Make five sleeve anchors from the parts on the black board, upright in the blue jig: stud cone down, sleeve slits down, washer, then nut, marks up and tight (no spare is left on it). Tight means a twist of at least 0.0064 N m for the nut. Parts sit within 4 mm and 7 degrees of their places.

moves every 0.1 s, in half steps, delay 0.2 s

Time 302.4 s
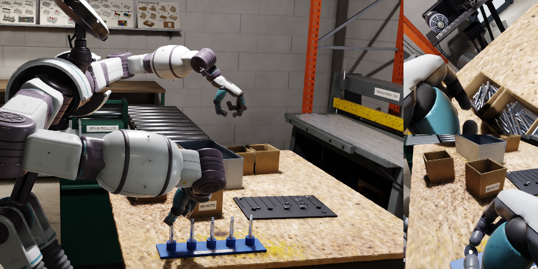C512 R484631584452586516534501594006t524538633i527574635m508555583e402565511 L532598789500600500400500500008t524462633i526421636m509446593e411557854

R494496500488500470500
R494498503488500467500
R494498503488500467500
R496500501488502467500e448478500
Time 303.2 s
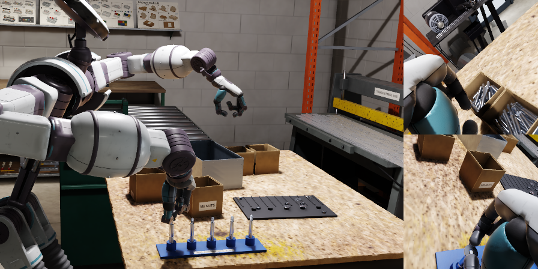C512 R484632584492600501535502593006t524538633i527574635m508555583e383555511 L532598789500600500400500500008t524462633i526421636m509446593e411556854

R501506499
R504508499
R501508499
R500508500
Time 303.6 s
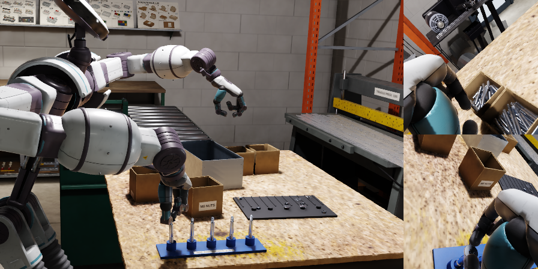C512 R484633584497600499536502593006t524538633i527574635m508555583e382555511 L532598789500600500400500500008t524462633i526421636m509446593e411556854

hold
hold
hold
Rt500502499
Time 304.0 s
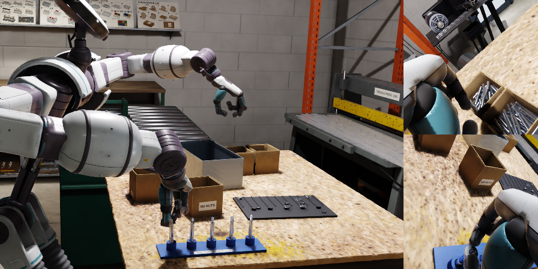C512 R484634584497600500536502593006t524538633i527574635m508555583e382555511 L532597789500600500400500500008t524462633i526421636m509446593e411556854

Rt500501500i500499500
Rt500499500i500501500
hold
Rt500498500i500502500
Rt500498500i499503500m500500501
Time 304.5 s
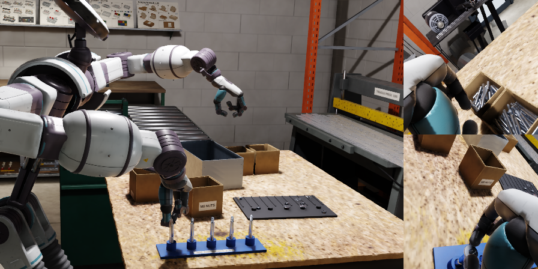C512 R484634584497600500536502593006t524538633i527574635m508555583e382555511 L532598789500600500400500500008t524462633i526421636m509446593e411556854

Rt500495500i499507500m500500505
Rt500494501i499509500m500500507
Rt500496500i499507500m500500507
Rt500499500
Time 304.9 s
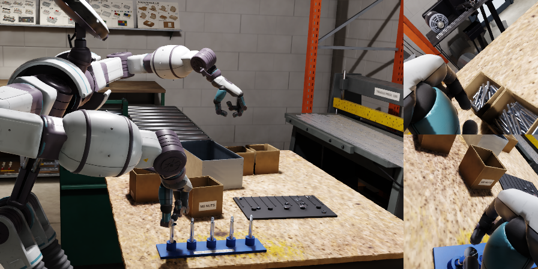C512 R484634584497600500536502593015t524533633i526581635m508554588e382555511 L532598789500600500400500500008t524462633i526421636m509446593e411556854

Rm500500503
hold
R501498499
R500494500
R500484500
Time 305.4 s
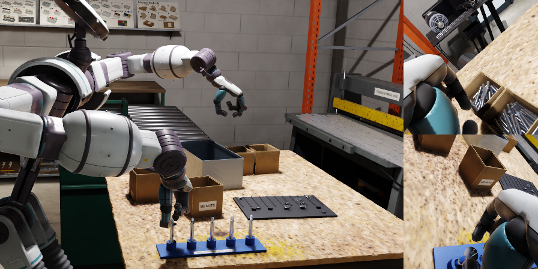C512 R484634584497600500536502593017t524532633i526585635m508554593e382555511 L532598789500600500400500500008t524462633i526421636m509446593e411556854

R500466500
R507448504
R525438523500506500500
R548444545500510500500
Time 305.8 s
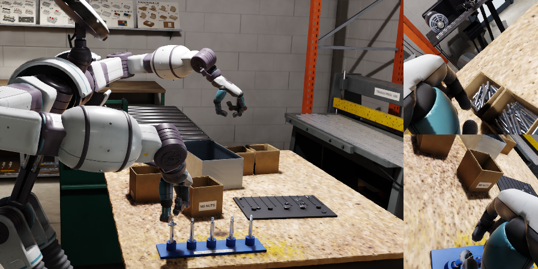C512 R485627584497600499536502593017t524532633i526585635m508554593e381554511 L532597789500600500400500500008t524462633i526421636m509446593e411556854

R572466565497512500500
R585488576497510500500
R591500582500508500500
R591500582501508499500
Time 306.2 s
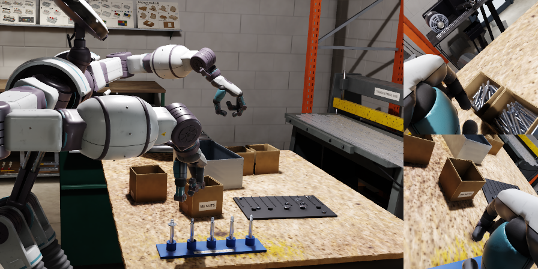C512 R498619596497600498543503590017t524532633i526585635m508554593e398561511 L532598789500600500400500500008t524462633i526421636m509446593e411556854

R589500581500508497500
R588500582500506497500e622538534
R589500583499506499500
R591500582499508499500
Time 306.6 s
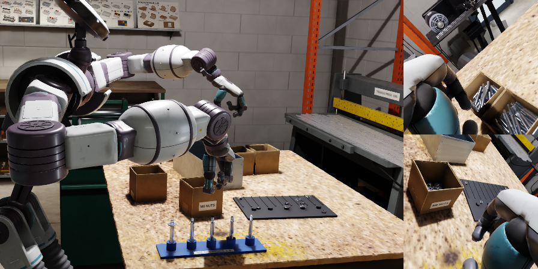C512 R517619613496600499547503588017t524532633i526585635m508554593e425571516 L532597789500600500400500500008t524462633i526421636m509446593e411556854

R591500582500508497500
R589500581500508497500
R588500582499506496500e603514563
R588502582499506496500e598508567
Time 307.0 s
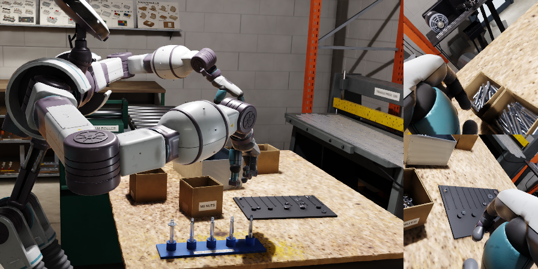C512 R537619630496600499552503585017t524532633i526585635m508554593e450577527 L532598789500600500400500500008t524462633i526421636m509446593e411557854

R591502582499508496500
R591504582499508499500
R589506581499508499500
R585518579500508497500
